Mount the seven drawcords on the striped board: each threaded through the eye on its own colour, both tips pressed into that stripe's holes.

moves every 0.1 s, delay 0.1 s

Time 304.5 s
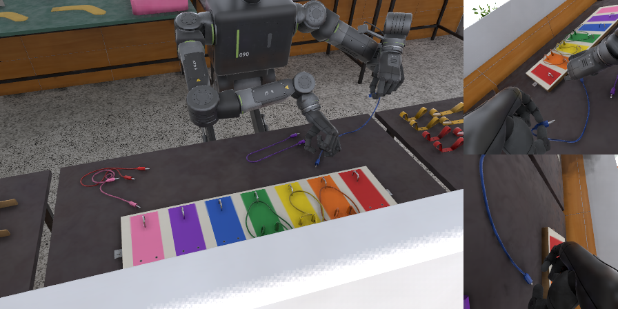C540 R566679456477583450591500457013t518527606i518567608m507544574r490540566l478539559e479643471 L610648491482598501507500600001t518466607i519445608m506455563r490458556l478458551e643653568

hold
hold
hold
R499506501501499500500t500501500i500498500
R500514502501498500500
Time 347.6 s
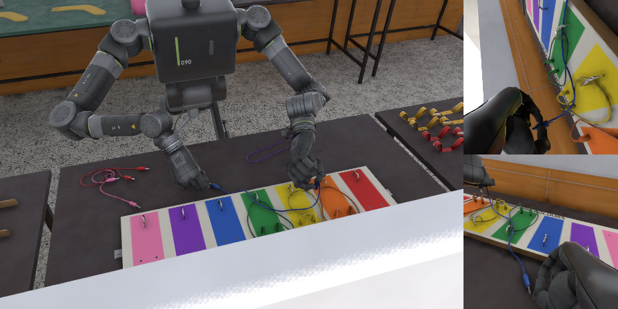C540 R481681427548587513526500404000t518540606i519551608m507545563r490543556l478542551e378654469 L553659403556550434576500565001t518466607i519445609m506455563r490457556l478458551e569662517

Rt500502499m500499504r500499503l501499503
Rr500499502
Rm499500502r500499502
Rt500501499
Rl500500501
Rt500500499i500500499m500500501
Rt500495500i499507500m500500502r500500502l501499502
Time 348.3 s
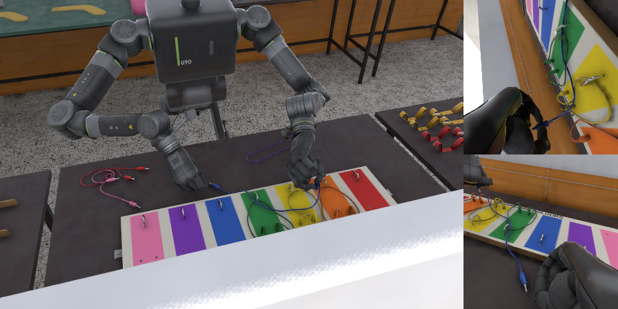C540 R480681427548587514527500404000t517539606i519551608m506544567r490541560l478541555e376654470 L553659403556550434576500565001t518466607i519445609m506455563r490457556l478458551e569663517

Rt500489500i498514500r499501503l501498503
Rt500488502i498515501m500500502r499500504
Rt500491502i499510500m500500502r500500502l500499502
Rt500496500m500500502r500500502l500500502
Rt500499499m500500504r500500501
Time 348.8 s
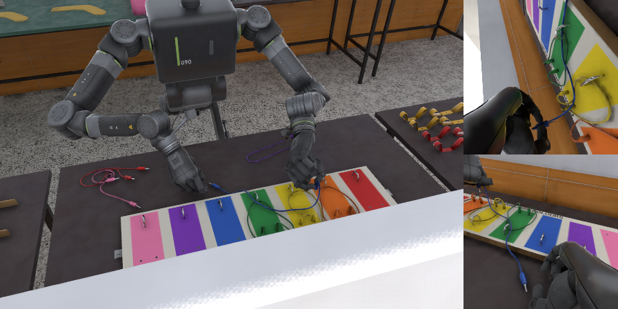C540 R481681427548587514527500404013t517527607i517567608m506544570r490541564l479538558e376654470 L553659403556550434576500565001t518466607i519445609m506455563r490457556l478458551e569663517

Rm500500504
Rr500499501
hold
hold
R501498501501503504500
R503498502501507508500
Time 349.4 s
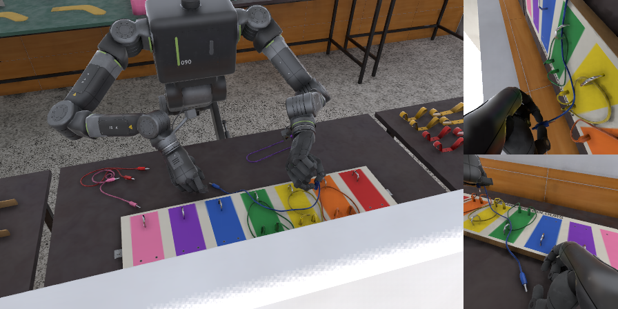C540 R481681427548587514527500404014t517527606i517567608m506544574r490541566l479539559e377654470 L553659403556550434576500565001t518466607i519445609m506455563r490457556l478458551e569663517

R505497503502511511500
R506497504502514513500
R506496503502515514500
R506497503502514514500
R506497503502514515500
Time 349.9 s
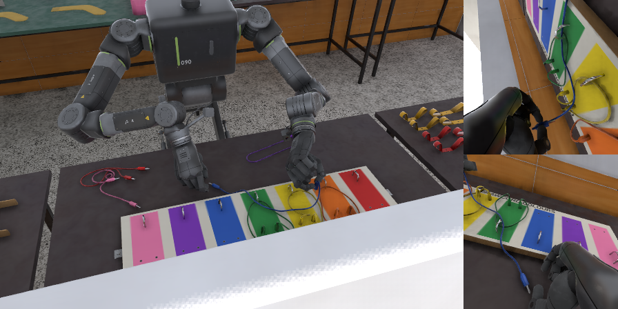C540 R482681428533594509507507400014t517527606i517567608m506544574r490541566l479539559e388653464 L553659403556550434576500565001t518466607i519445609m506455563r490457556l478458551e569663517

R506497503502515515500
R506497503502515515500e539489488
R505498503503514514500
R505497503503514514500e538486491
R506498504503514514500e537480490
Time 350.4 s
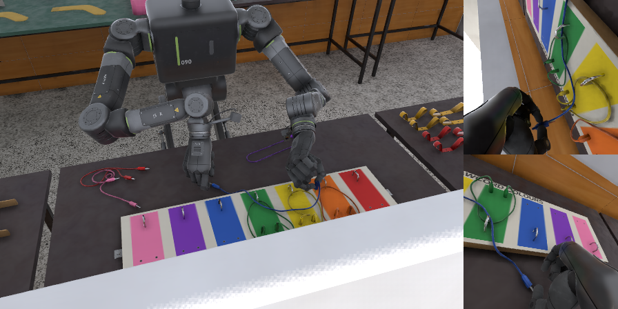C540 R484680429511599507480509402014t517527606i517567608m506544574r490541566l479539559e407649458 L553659403556550434576500565001t518466607i519445609m506455563r490457556l478458551e569662517

R506497503502515515500e536471490
R506497503502514515500e535461490
R505497503502514514500e534454492
R504497502502513513500e534456495
R503497501502511510500e529467500
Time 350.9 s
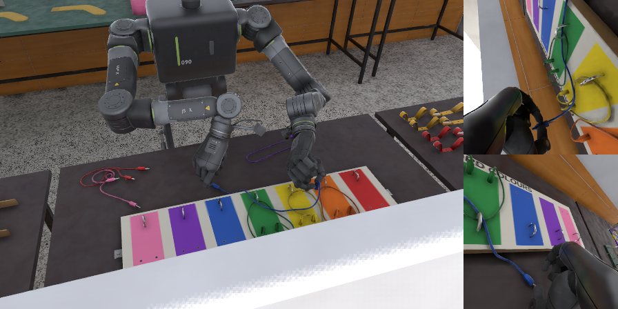C540 R486680431488599511455504411014t517527606i517567608m506544574r490541566l479539559e424633454 L553660403556550434576500565001t518466607i519445609m506455563r490457556l478458551e569662517

R503498501502508507500e522479502
R501498501501504504500
hold
hold
hold
